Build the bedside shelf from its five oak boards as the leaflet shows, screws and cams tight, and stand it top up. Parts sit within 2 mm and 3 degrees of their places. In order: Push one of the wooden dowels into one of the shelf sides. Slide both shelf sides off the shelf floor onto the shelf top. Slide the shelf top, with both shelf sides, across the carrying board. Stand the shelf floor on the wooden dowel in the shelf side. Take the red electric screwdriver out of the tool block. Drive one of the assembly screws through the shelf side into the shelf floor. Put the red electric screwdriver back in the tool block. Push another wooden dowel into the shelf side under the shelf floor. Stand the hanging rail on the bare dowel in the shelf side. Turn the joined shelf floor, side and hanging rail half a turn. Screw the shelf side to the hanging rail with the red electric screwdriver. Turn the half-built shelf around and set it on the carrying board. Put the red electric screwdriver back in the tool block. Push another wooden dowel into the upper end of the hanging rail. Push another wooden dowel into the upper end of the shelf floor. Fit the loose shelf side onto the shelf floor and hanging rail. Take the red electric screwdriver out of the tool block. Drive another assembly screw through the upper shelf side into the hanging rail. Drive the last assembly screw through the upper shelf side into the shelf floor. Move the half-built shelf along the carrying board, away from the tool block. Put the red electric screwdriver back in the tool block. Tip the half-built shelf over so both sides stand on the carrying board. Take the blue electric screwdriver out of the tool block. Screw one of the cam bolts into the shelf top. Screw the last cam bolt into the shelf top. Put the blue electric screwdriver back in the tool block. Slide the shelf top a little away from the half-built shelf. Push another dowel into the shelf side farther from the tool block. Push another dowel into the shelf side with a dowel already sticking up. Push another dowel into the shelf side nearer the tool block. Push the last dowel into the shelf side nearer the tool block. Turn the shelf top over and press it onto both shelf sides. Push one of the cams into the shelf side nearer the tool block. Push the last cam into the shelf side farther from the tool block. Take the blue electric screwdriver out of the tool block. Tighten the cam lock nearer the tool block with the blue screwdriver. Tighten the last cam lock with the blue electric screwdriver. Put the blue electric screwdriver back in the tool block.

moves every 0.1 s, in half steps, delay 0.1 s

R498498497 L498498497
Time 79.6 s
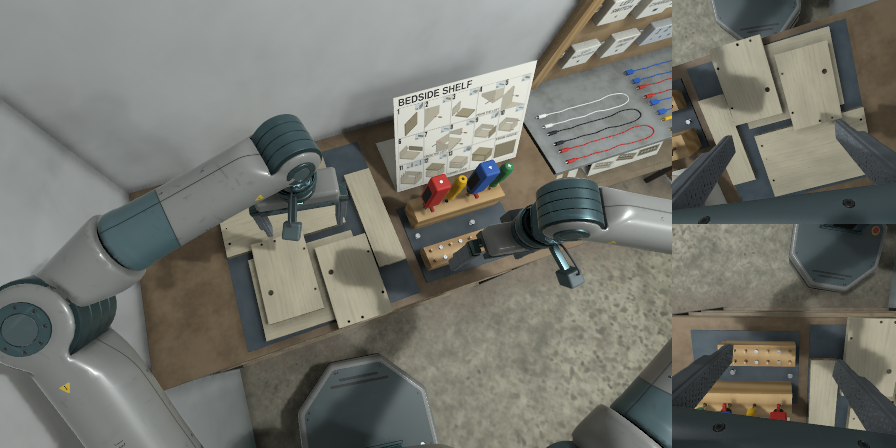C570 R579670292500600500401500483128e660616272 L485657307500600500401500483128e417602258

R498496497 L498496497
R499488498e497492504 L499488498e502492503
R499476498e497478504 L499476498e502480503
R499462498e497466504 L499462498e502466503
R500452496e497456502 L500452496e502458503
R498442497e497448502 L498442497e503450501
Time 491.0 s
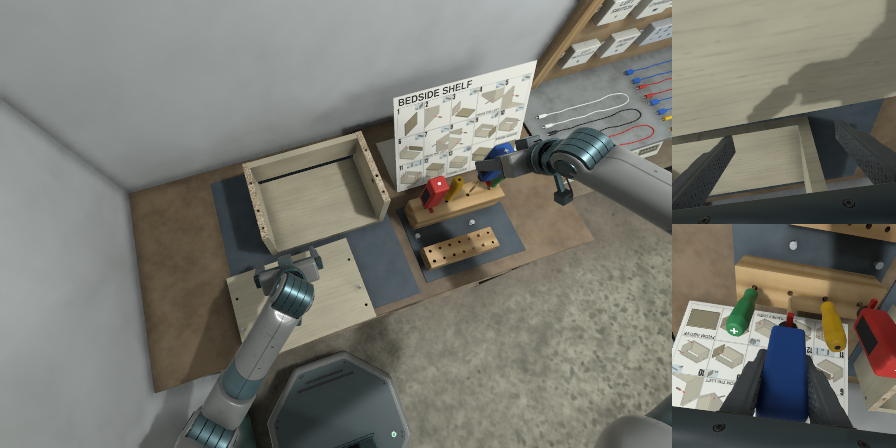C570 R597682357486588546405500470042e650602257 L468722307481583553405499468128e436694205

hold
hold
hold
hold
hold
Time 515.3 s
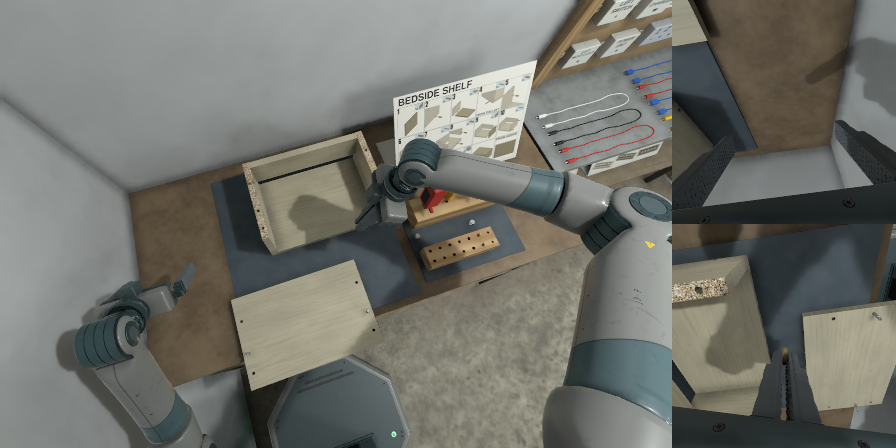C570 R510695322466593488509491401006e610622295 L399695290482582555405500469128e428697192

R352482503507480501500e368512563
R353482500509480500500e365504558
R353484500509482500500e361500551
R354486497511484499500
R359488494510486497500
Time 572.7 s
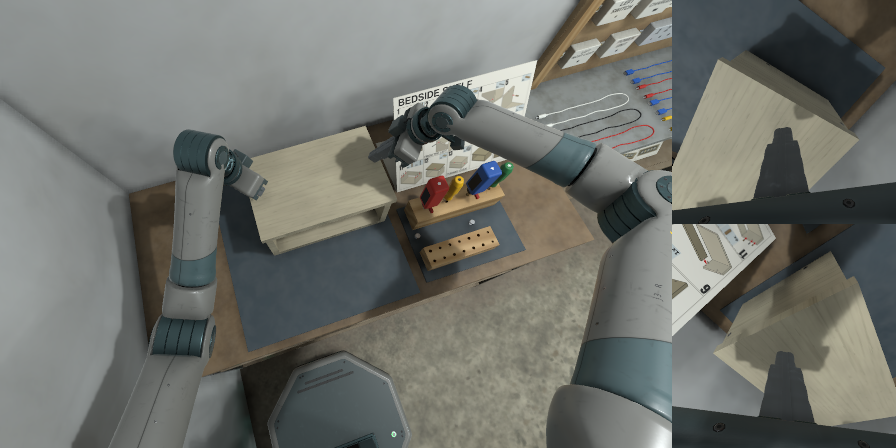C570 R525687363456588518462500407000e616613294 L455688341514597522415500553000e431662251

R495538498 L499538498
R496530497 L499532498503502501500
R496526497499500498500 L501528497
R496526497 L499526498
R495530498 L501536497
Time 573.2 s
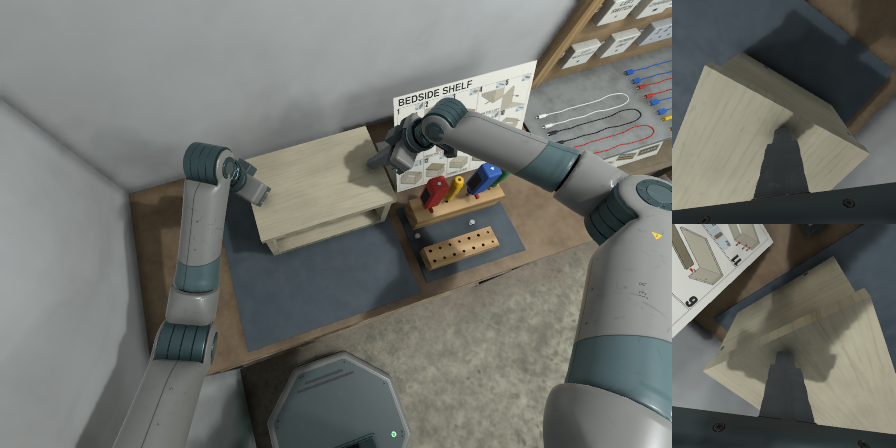C570 R525694364457588517462500407000e614616294 L455694341514596523416499554000e431664249

R493540499 L502546499
R493550499498500497500 L502556499
R491558500 L503564501
hold
R491558500 L503566501494500497500
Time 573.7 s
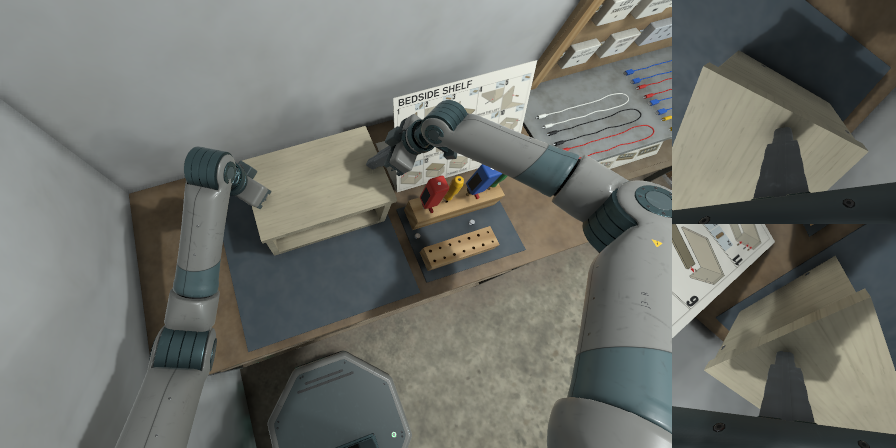C570 R525694363457588520462502408000e612618294 L455694341513596525416497554000e431664249

R491558500494498497500
hold
hold
hold
R493542499496500497500 L502548499495500498500
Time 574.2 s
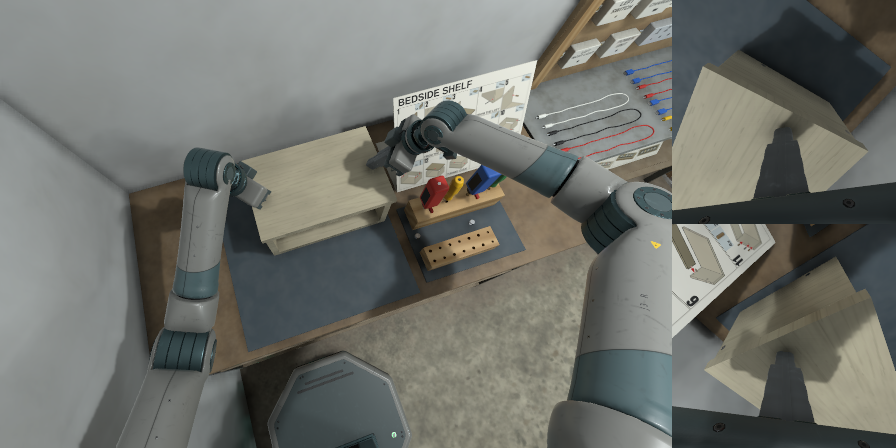C570 R525694364457588519462502408000e612618295 L455695341514596526416498554000e431664249

R495526498497500499500 L502530499497500499500
R496510497500500500500e512494493 L501512497
R498496497e510488497 L500498496500500500500
R498494497 L500494496
hold
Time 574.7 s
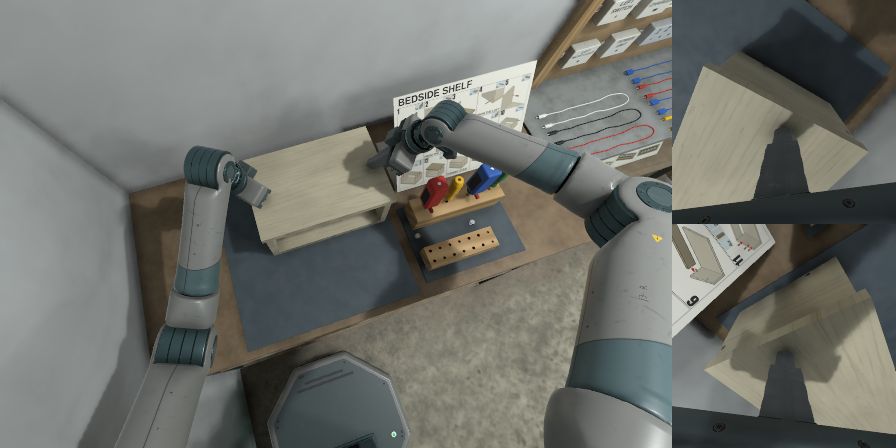C570 R525694364457588519462501407000e614616294 L454694341513596525416498554000e430666249

R497494495503500501500
L501494493502500499500
hold
R500494496 L500494496
R501474497 L499476498
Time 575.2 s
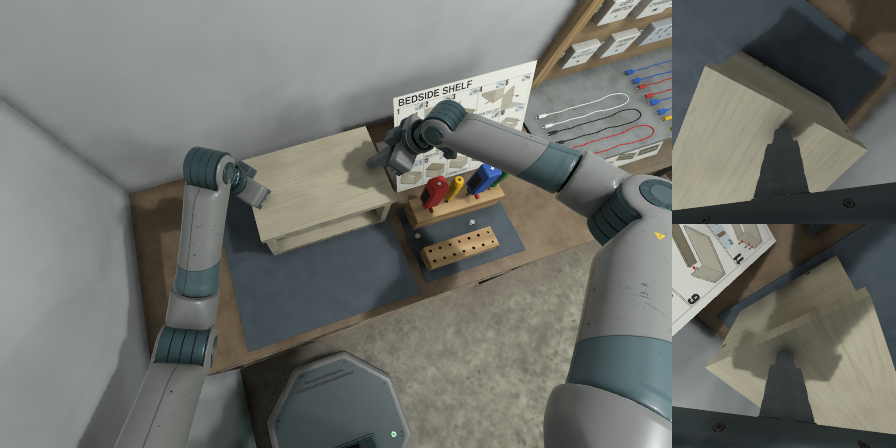C570 R525693363457588520462502408000e615616293 L455694341513596526416498554000e430666248

R499452498 L497452499
R498434497 L499434498
R497432495 L498434497
R497450495 L498452497
L498476497
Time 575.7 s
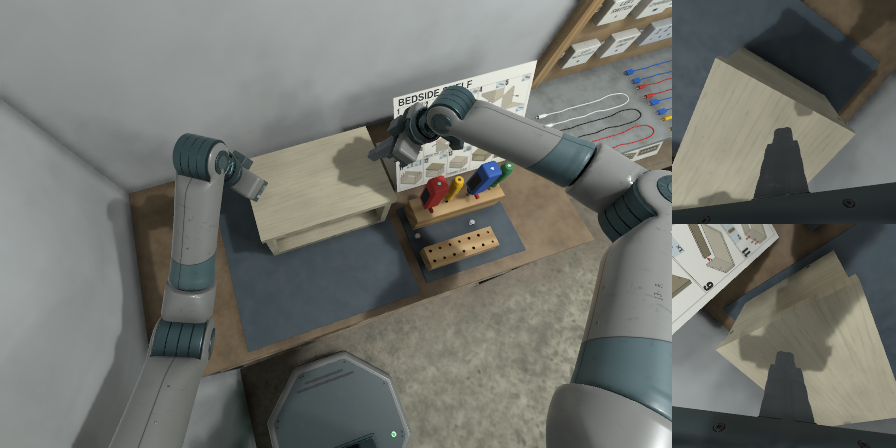C570 R525681363457588520462502408000e617611293 L455682341513596526416497554000e430661252

hold
hold
hold
hold
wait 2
R501500497
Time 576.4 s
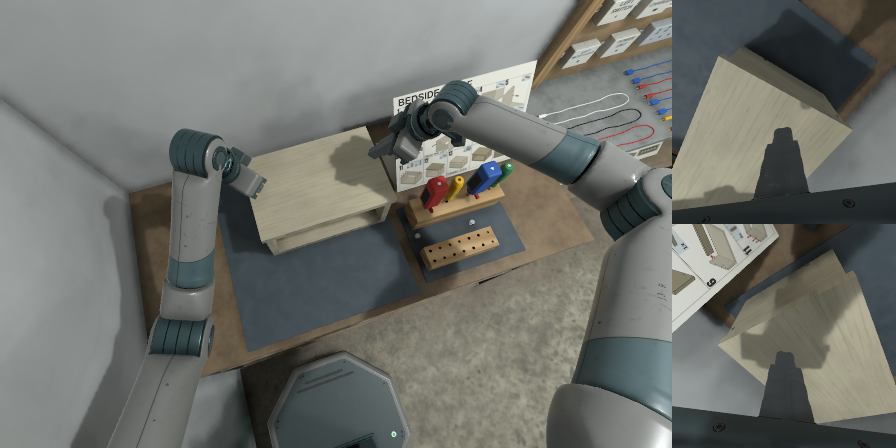C570 R525681363457588520462502408000e617611293 L455681341514596526416498554000e430661252

hold
hold
hold
B500499500
B502493500
B504481500
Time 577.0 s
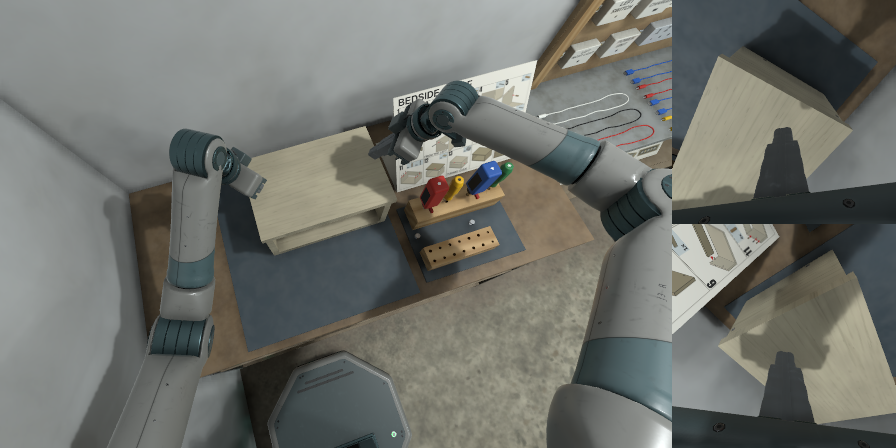C570 R525681363457588520462502408000e618611294 L455681341514596526416498554000e431661253

B506467500
B509456500
B510449500
B511447499
B510449500
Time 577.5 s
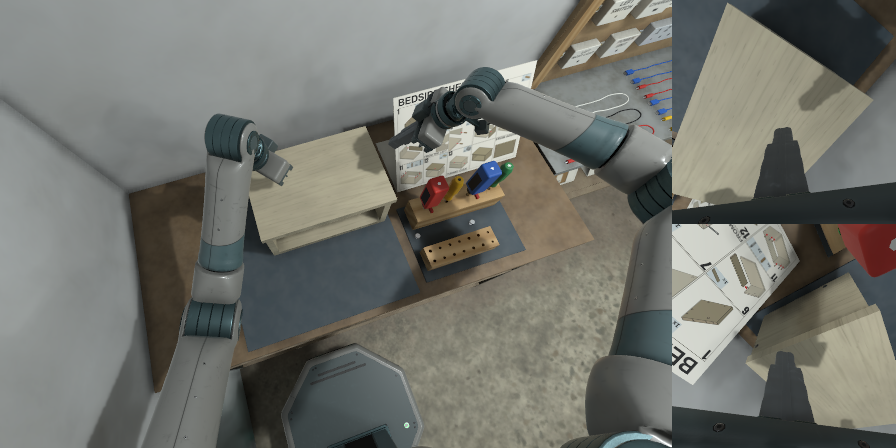C570 R544681374457588520462502408000e638611305 L474682352514596525416498554000e452661264

B509456500
B507466500
B505478500
hold
hold
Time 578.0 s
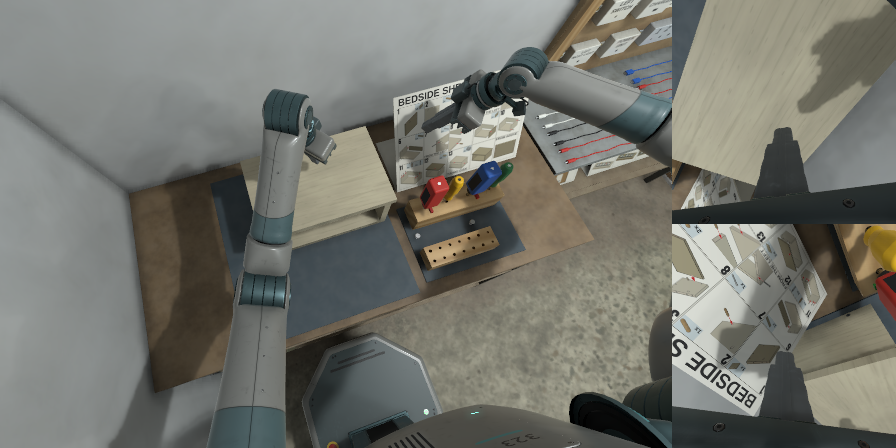C570 R561681384457588520462502407000e652611313 L491682361513596525416497554000e465661272

hold
hold
hold
hold
hold
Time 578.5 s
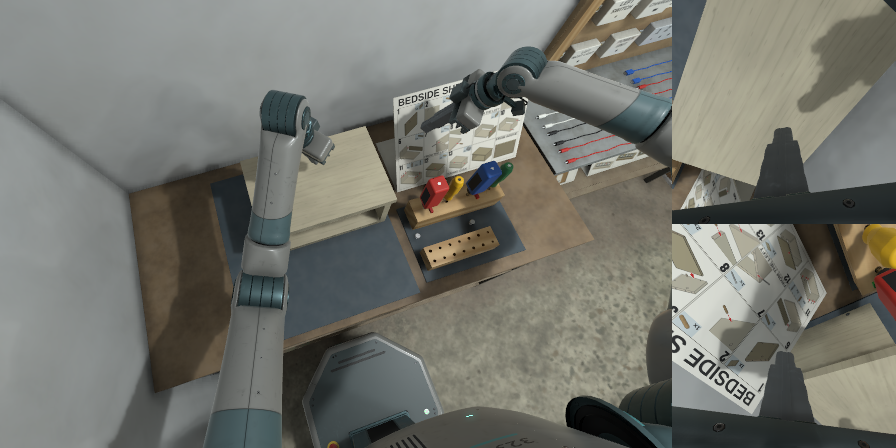C570 R560681383457588520462502408000e652611313 L490682361514596526416498554000e466661272

hold
hold
R497496495 L497498495
hold
hold
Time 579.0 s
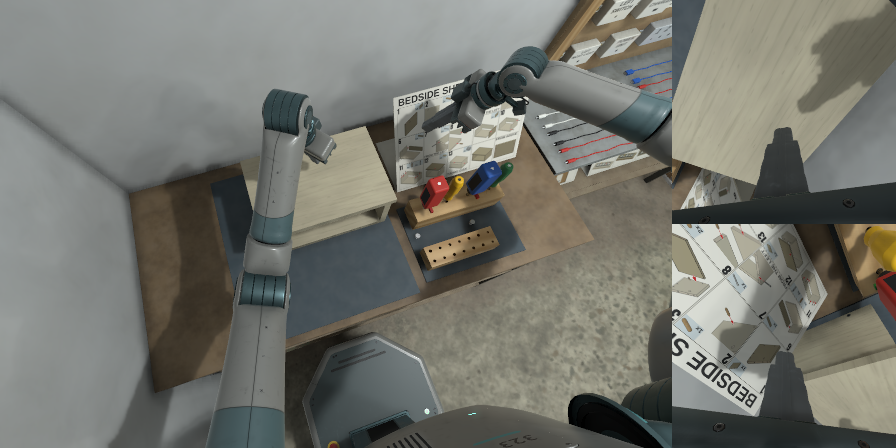C570 R560681383457588520462502408000e652611313 L490682361514596526416498554000e465661272

hold
R499498498
R499496494500502500526
R501490474495508498500
R506480449487516498500
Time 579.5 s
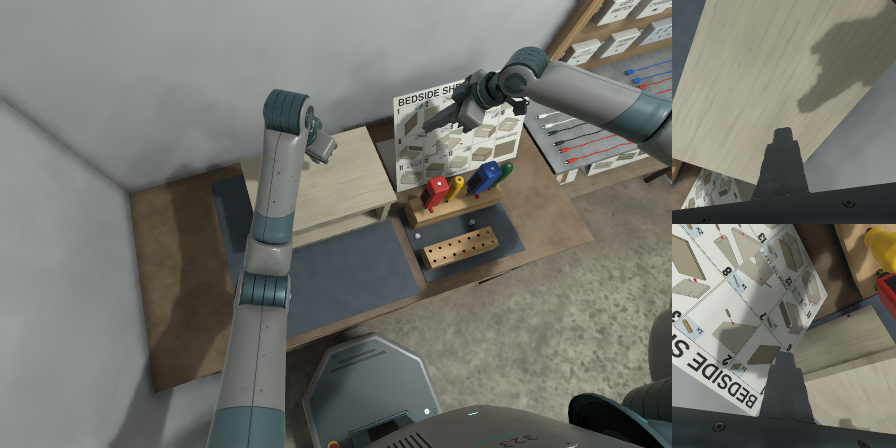C570 R561681383457588520461502408020e653611313 L490682361514596526416498554000e466661272

R514468414478526494500
R521458387474534490500
R528456367471540484500
R533458355469544481500e527464483
R534472348468548476500
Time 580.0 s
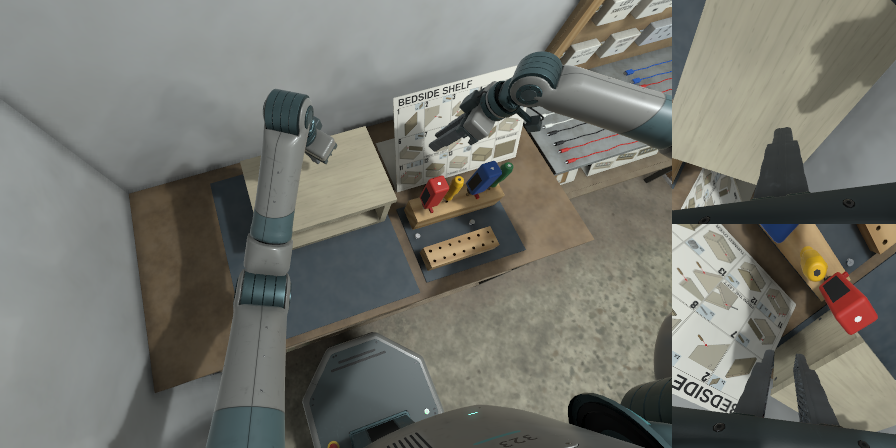C570 R565674362467593514441491420026e660605308 L490682361514596526416498554000e466661272

R530490345467552475500
R520524349467554475500
R510556359469556478500
R496590383476554481500
R483614413483552487500e462556522
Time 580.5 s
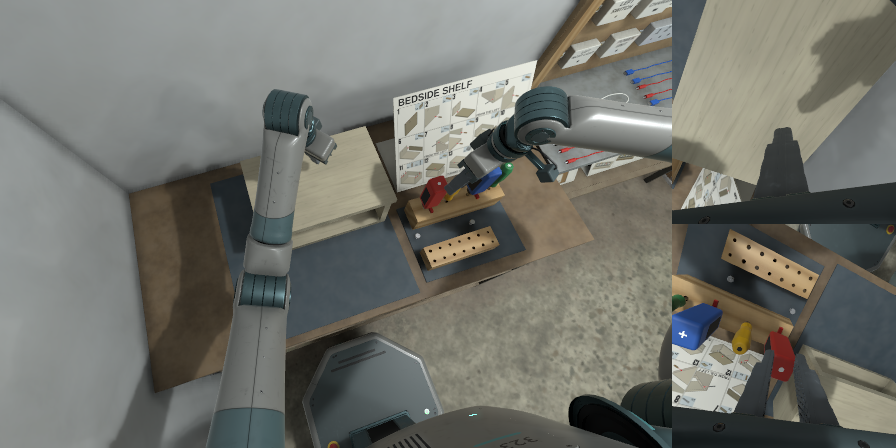C570 R570677331487599502413489452026e660606308 L490682361514596526416498554000e466661272

R475632448494546490500e455566523
R469640478504542491500e448576522
R470638503514536492500e446580519
R470630517518532492500
R477608520519526494500
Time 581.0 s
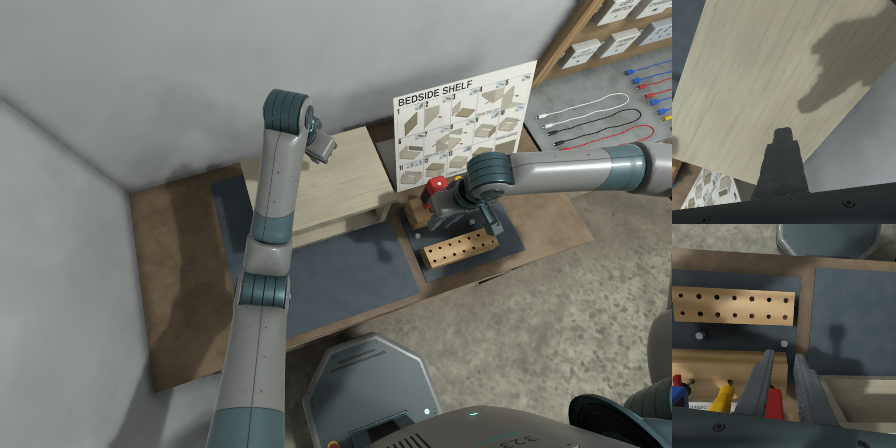C570 R565707324495600504401496484026e649622312 L490682361514596526416498554000e466661272

R481582520518520495500
R489546513
hold
R498502501
hold
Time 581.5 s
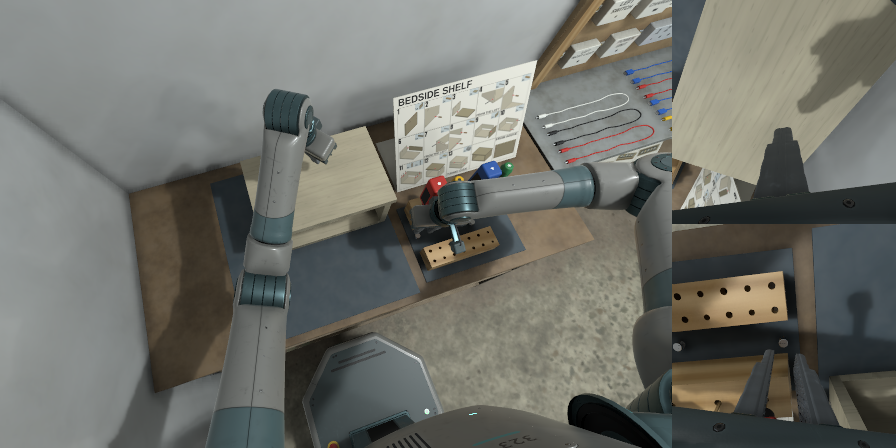C570 R562721327499599513400500495026e644630312 L490682361514596526416498554000e466661272

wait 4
R499498498
hold
hold
R500516500
R500534500502502499500
R502550499
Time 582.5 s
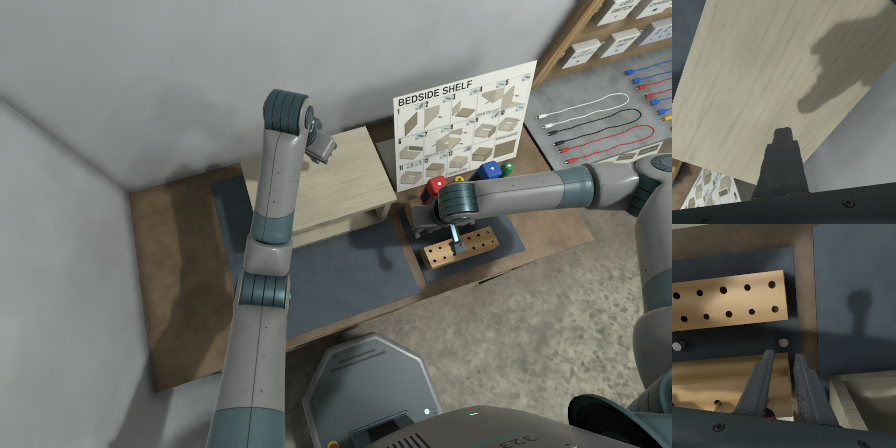C570 R562722327499599513400500495026e644631312 L490682361514596526416498554000e466661272

R500554500
R501552497e487522498
R499544498
R498536497
R499528498
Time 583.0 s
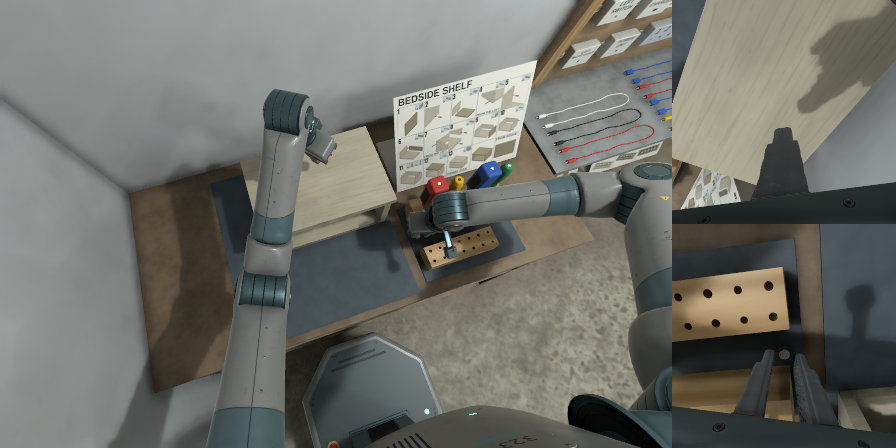C570 R563734328500599514400500496026e641636311 L490682361514596526416498554000e466661272

R498518497
hold
hold
hold
R499498498500500500474
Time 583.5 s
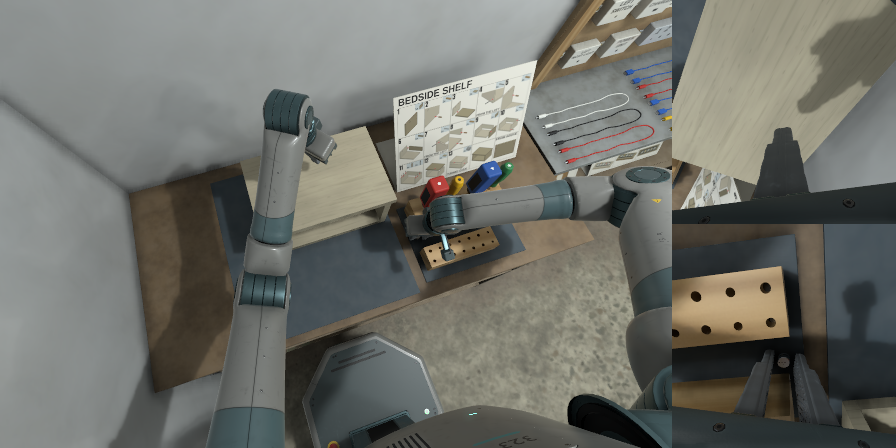C570 R563737328499599514400500496026e641638311 L490682361514596526416498554000e466661272

hold
hold
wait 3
R501474497
R501448497
R499418498
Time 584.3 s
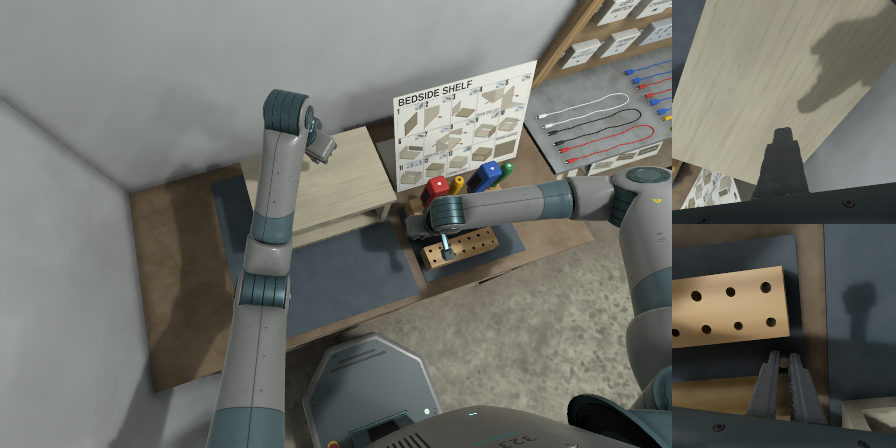C570 R563735328499599514400500496013e642636311 L490682361514596526416498554000e466661272

R494404494
R477416483499510498500e487470521
R456440470496524497500e458492528
R422484452496540497500e418532530
R397520439496552497500e387566524
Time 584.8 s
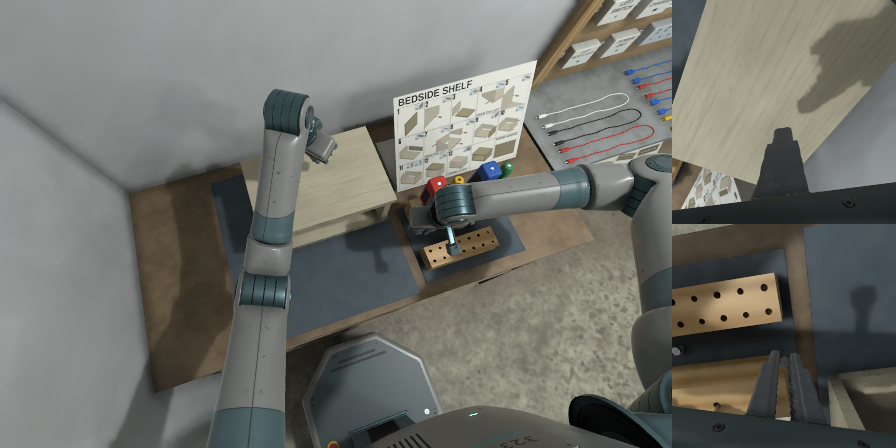C570 R558719325501599513400500504013e638632315 L490682361513596526416498554000e466661272

R385544430500558500500e370586514
R387552433503556501500
R415558447505542502500
R446564466503526501500
R477558483503512501500 L501496497
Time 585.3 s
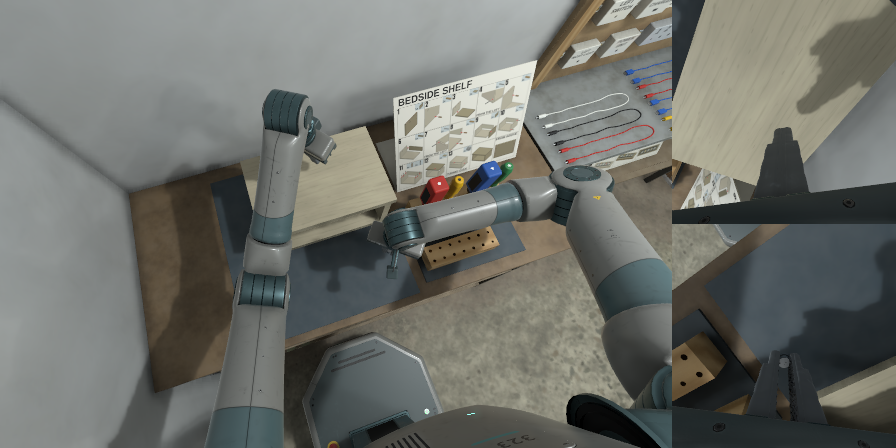C570 R536729312506599512409501541012e614650315 L490682361514596526416498554000e466661272

R492546493
R499526498
hold
R499500498
R499498498500500500514
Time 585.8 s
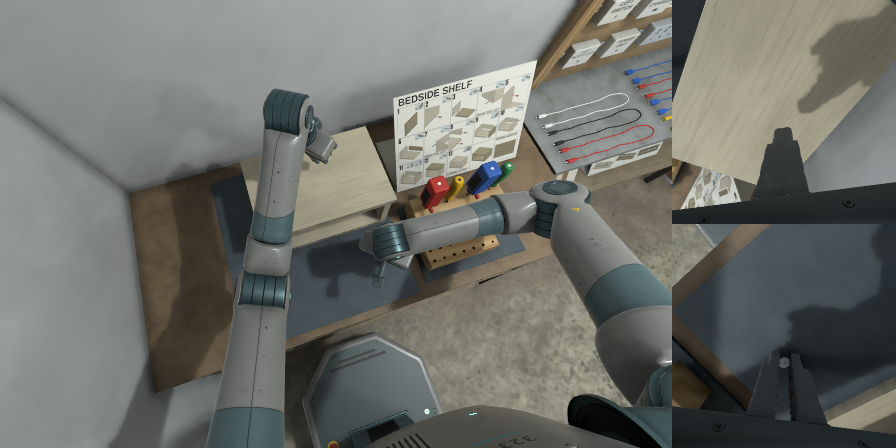C570 R535737311506599513410500544012e613654313 L490682361514596526416498554000e466661272

hold
hold
hold
R499494498
R499476498
R499452498e502476515 L498498497501502502528
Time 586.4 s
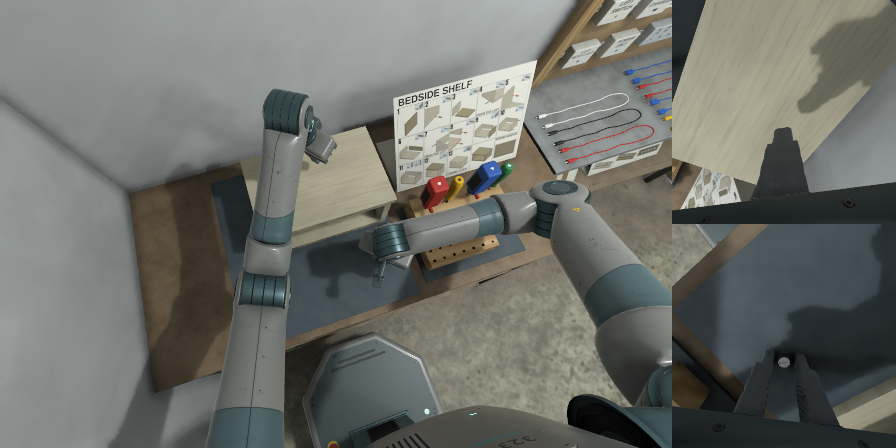C570 R535737311506599512410500544026e613653313 L490682361514596526416498554000e466661272

R501428497e504464523 L496498497508512507500
R510414501500496500500 L495498498518526515500
R539422517503480501500 L492498498529542527500
R574440534504464500500 L491496496537554537500
R606458541504454500500e623426495 L493496492542560543500
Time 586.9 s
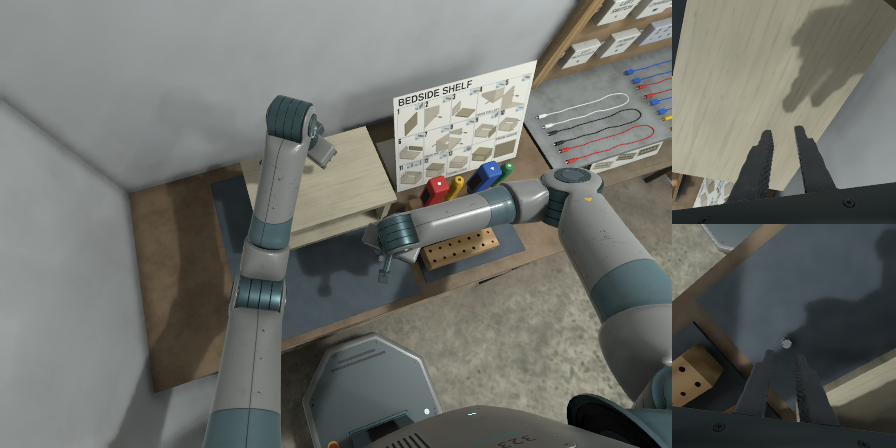C570 R538722313505599514408499538026e621643317 L489681361508593535427482566028e460664268

R625468538501452502500e641420478 L499494489543562544500
R631476529497454504500e652420460 L507494480543562547500
R634480521494456506500e652420444 L516494471540562551500
R635486520496456505500e643424431 L532494450538562555500
R633490524500456504500e628426426 L549494431532560558500
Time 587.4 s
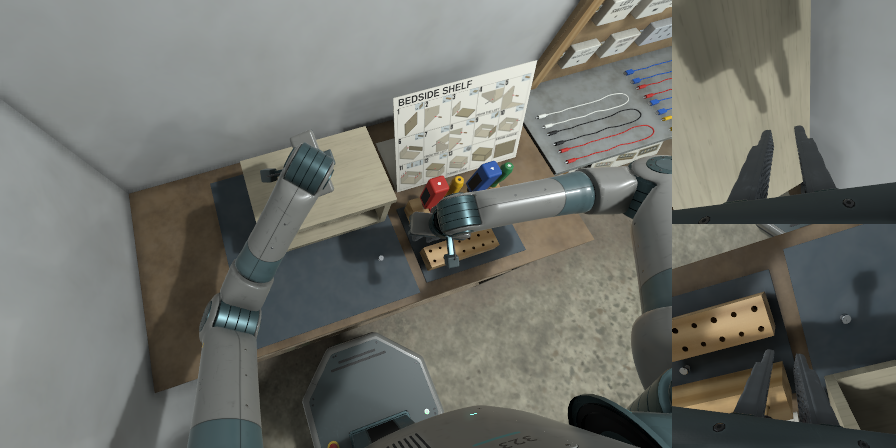C570 R566716321497599514400496504026e653626308 L490681358498579561477440577028e445670257

R632500534503458501500 L567498407523556558500
R628508547503462498500 L583506391515552558500
R619518557503470494500 L589518381507552561500
R606522562502478492500 L587530382502552561500
R586522555501484493500 L577544392502558561500
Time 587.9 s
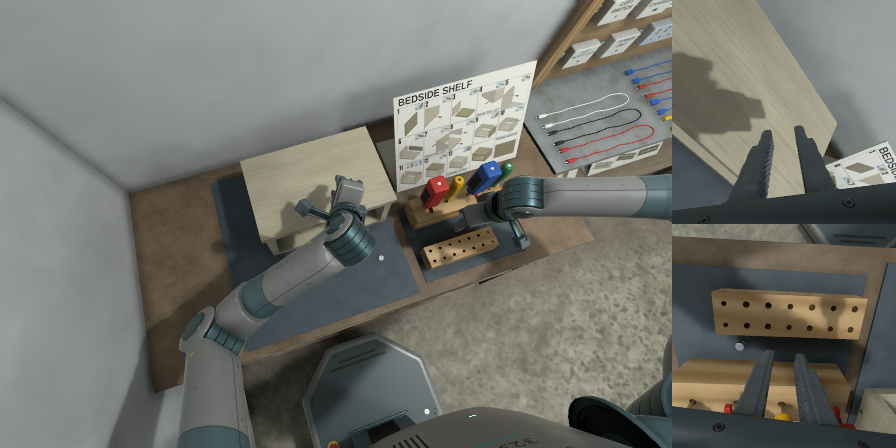C570 R594717330493599513403497475026e671615294 L507682337494567574539433564028e442672254

R563518543499490494500 L568556404504562560500
R536510523 L553568419508566560500
R515502510501498497500 L548580430512566558500
L544592439515568556500
L546604442517568555500
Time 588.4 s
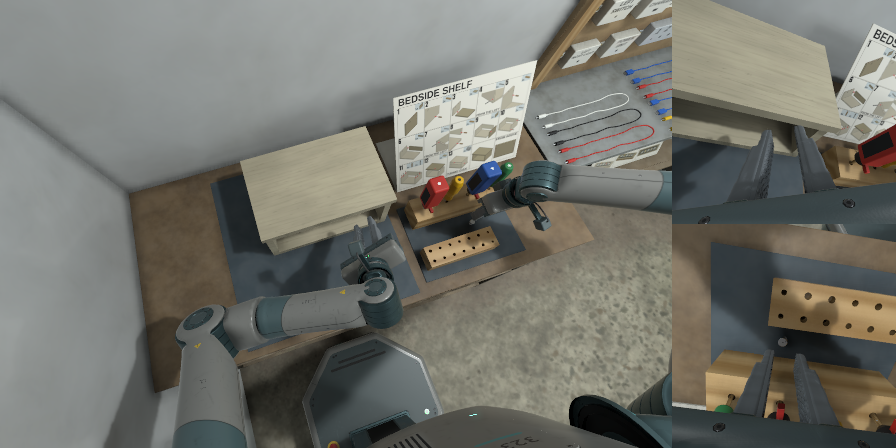C570 R605721338495599512405499469026e673614293 L520694319499562579584457534028e439671254

L548614443516564553500
L549616445513558548500
L543600450510546538500
L533578461507536528500
R498498497 L520546475504522516500
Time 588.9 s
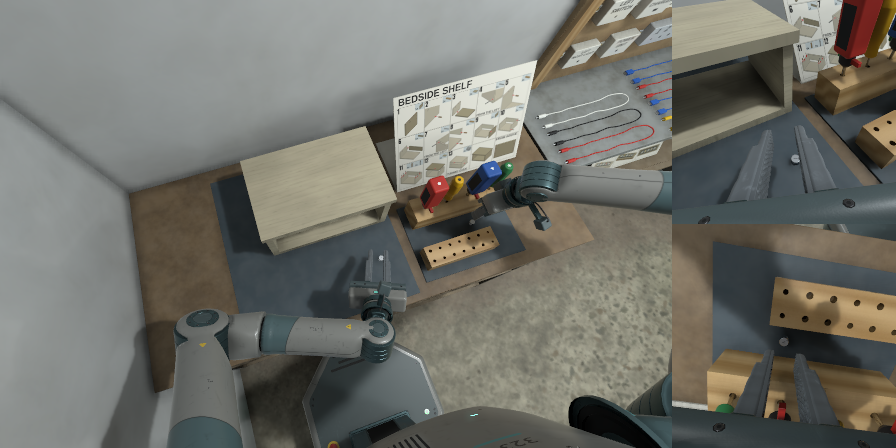C570 R605721338496599513405500469026e673614293 L531718308514555583599493488028e437671252

hold
hold
hold
R499516498 L500514509499494498500
R501534497 L504530519499488498500
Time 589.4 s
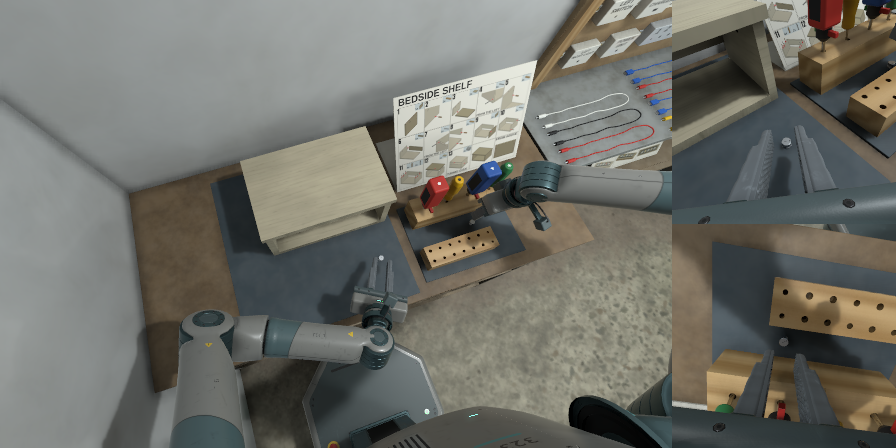C570 R605721338496599513405500469026e673614293 L533724305518554582598500479028e438672252

R501552497503500501500e485520511 L506540527499486498500
R501556497 L506540527500488500500
R501550497 L502534524500492500500
R499542498 L501526518
R498534497 L500514512500498500500
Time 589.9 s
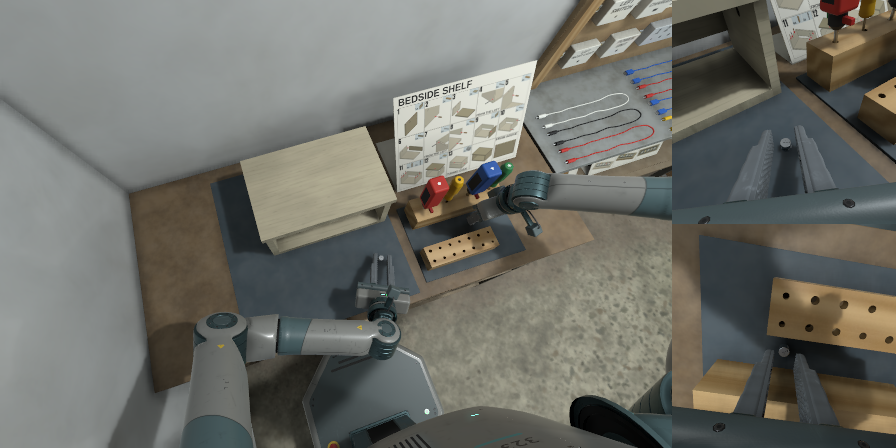C570 R605732338495599514405500469026e670619295 L534732311511555583599500487028e445675251

R498530497
R501518497
hold
hold
hold
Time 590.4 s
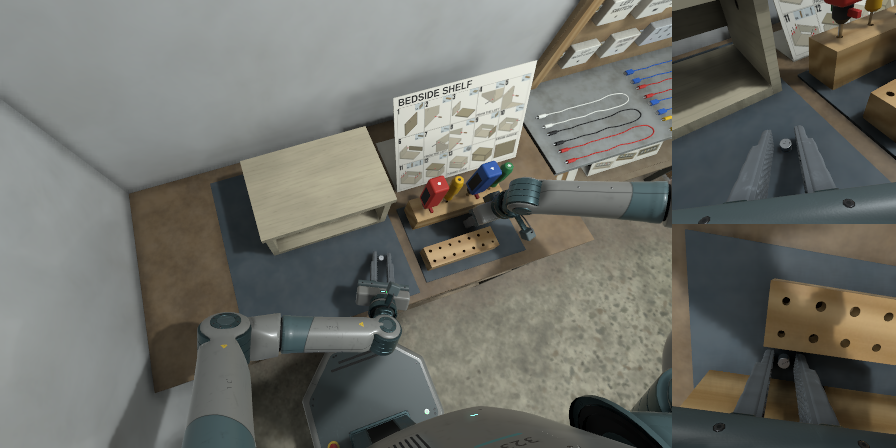C570 R605737338495599514405500469026e669621295 L535734312511555583599500488028e445675251

L499498498500500500472
hold
hold
hold
R498498497500500500474
hold
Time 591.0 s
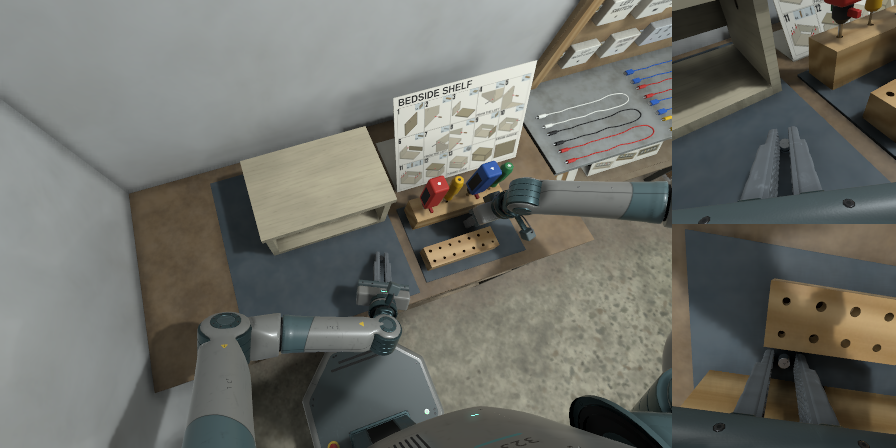C570 R605737338495599514405500469026e669621295 L535734312510555583599500488012e446675251

hold
hold
R499498498
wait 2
L498476497
L499454498501498497500e494486517
L495434507506490490500
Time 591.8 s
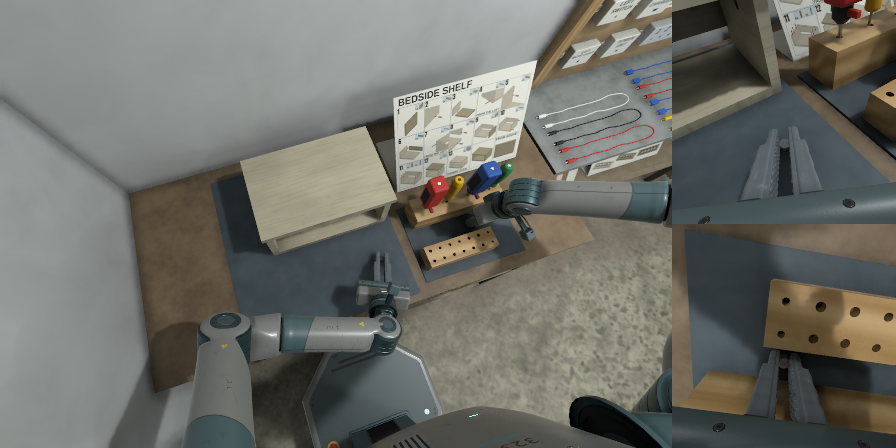C570 R605737338495599514405500469013e669621295 L535732312511555583599500488012e445674252

L491428517512482480500
L487432526520470466500
L482440533529462454500
L483450530538462444500
L483458528544470439500e509538447
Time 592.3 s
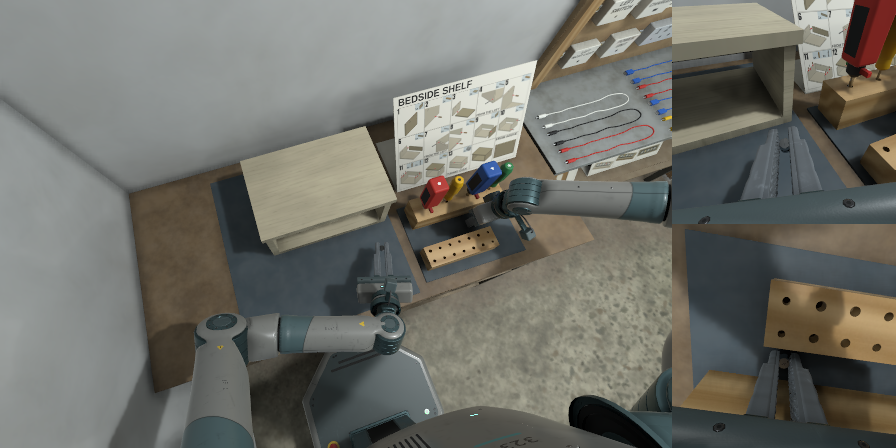C570 R605737338495599514405500469013e669621295 L532718317505543590597478505012e445678247

L487462519545484433500e495528450
L492464509543496430500e483518457
L493462504533506429500e467508466
L495458503522514425500e458498475
L493456508511516422500e453490485
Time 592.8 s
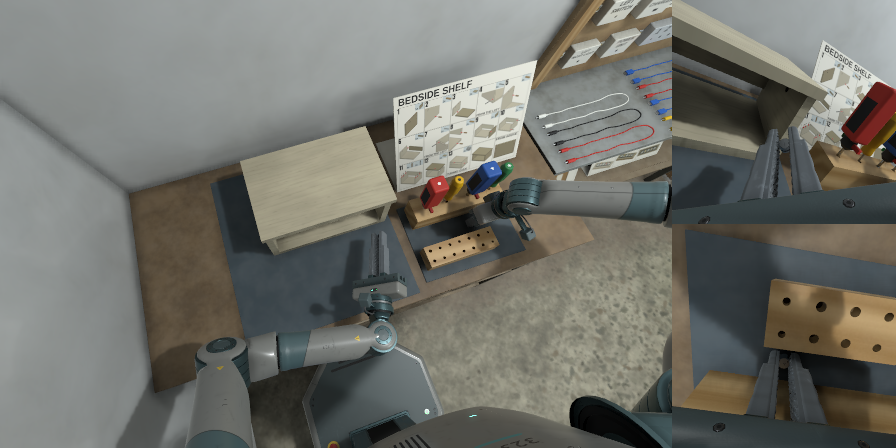C570 R605737338495599514405500469013e669621295 L530710321510510599573432500012e441682238

L491462512503518420500e455486489
L487480517501516421500e466490489
L484498520503516425500
L485516518506514437500
L488524516507512450500
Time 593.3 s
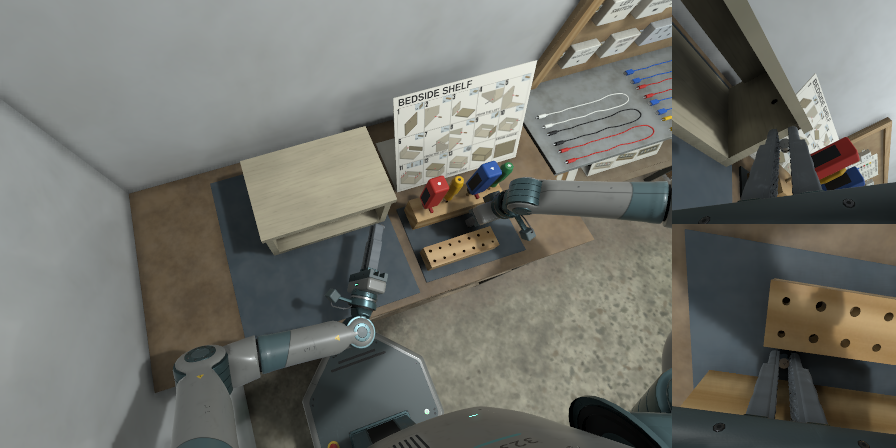C570 R605737338495599514405500469013e669621295 L528705325524495597522403490012e435681235

L489518525504508470500
L487506542
L483494564500500496500
L481490580e508478546
L480488587e511474551
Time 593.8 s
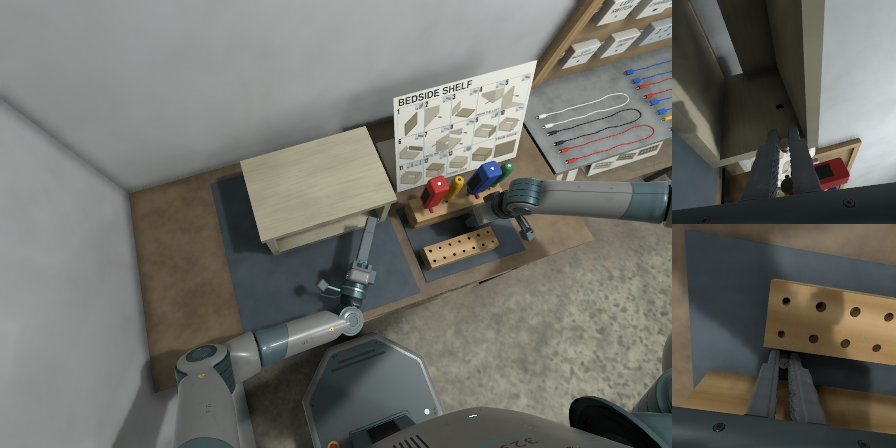C570 R605737338495599514405500469013e669621295 L525708334527488596504401486012e437680239

L484490585e513474552
L489490578
L493492568
L496492558
L498492549
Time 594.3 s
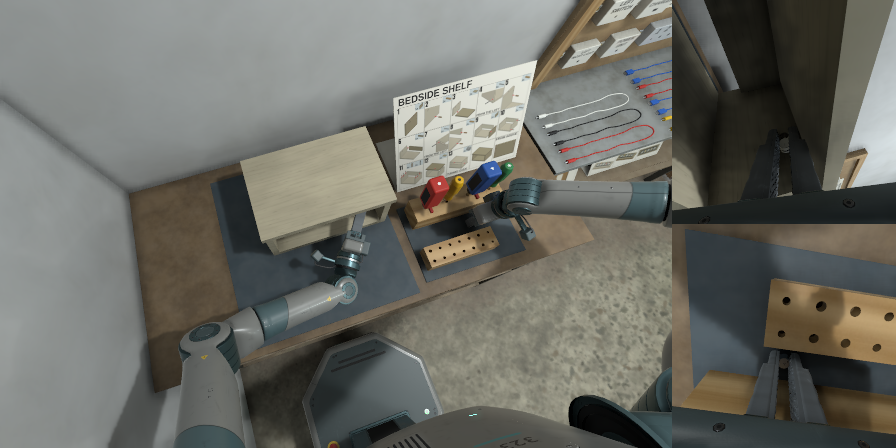C570 R605737338495599514405500469013e669621295 L522706352527488596504401486012e440675248

L497494531
L499496514
hold
hold
hold
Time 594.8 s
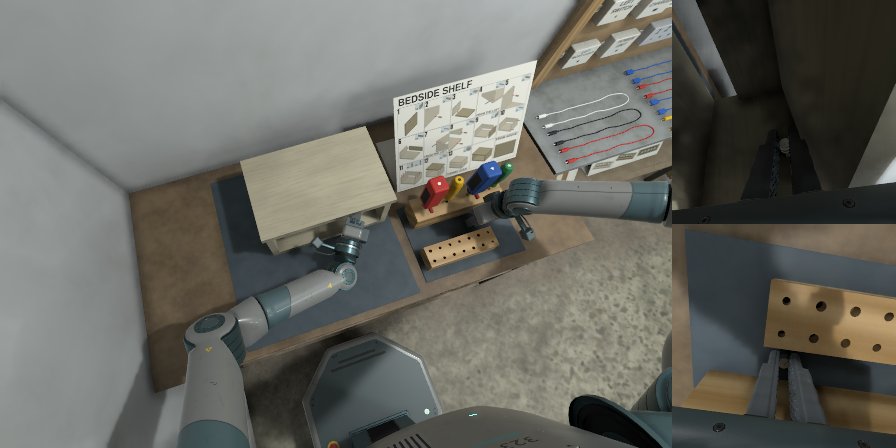C570 R605737338495599514405500469013e669621295 L522705358527488596504401487012e441674250

hold
L506498499
L512498500
hold
hold
L499498498
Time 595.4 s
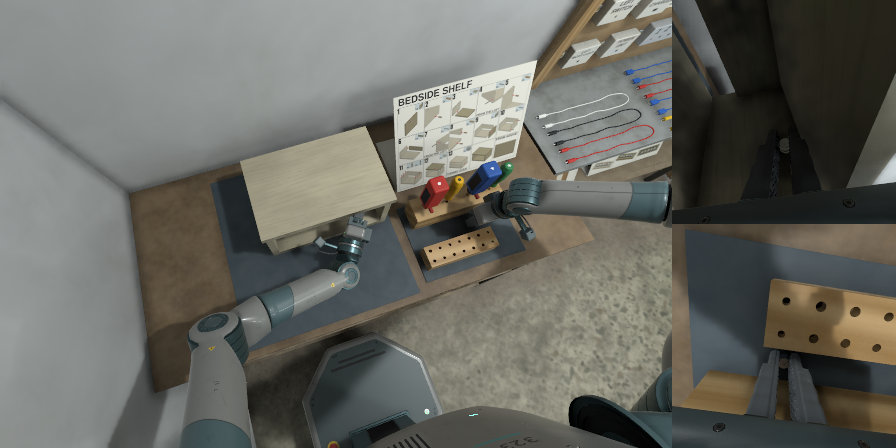C570 R605737338495599514405500469013e669621295 L524705358527488596504401487012e443675251

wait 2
L503498498
L506498499
L509498500
L507498501
L506498499
hold
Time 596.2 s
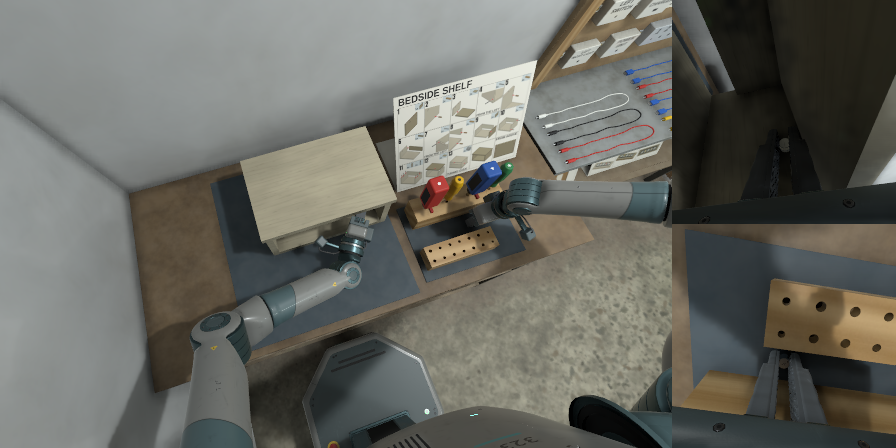C570 R605737338495599514405500469013e669621295 L525706358527488596505401487012e444675251

hold
hold
hold
L499498498500502500510
L499496498502502499508
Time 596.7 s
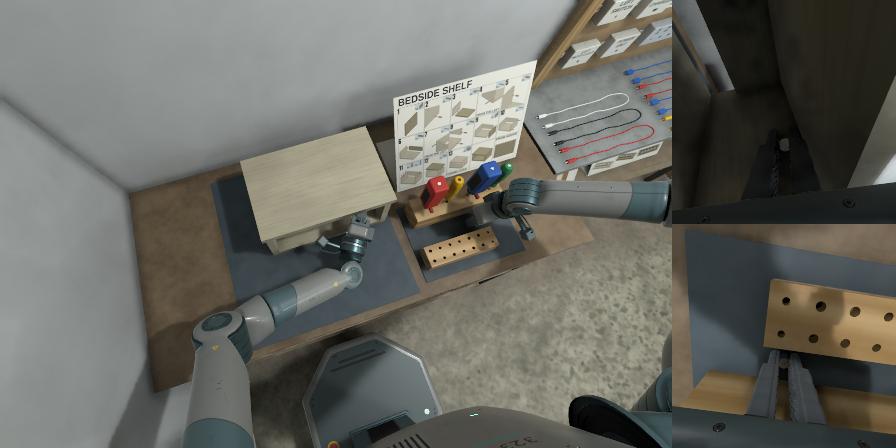C570 R605737338495599514405500469013e669621295 L526706359527488596505401487013e445675251

L499496498502500499500
hold
L498498497
hold
hold
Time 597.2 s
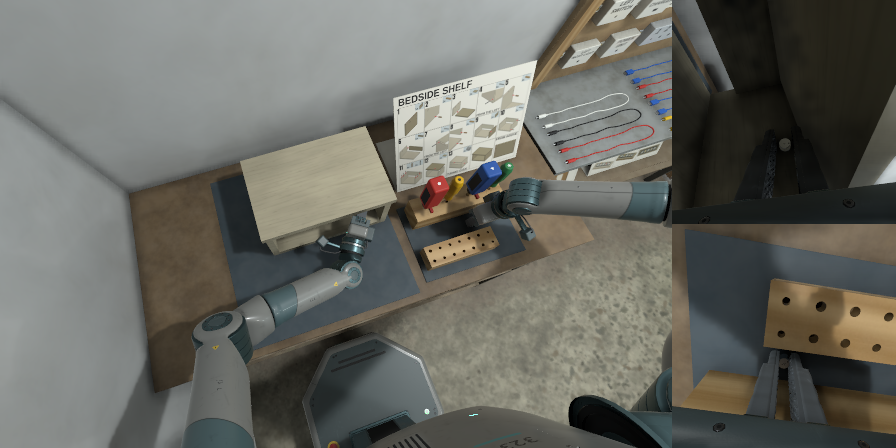C570 R605737338495599514405500469013e669621295 L526706359527488596504401486020e445675251

L490498494
L482498492
hold
L490496494
hold
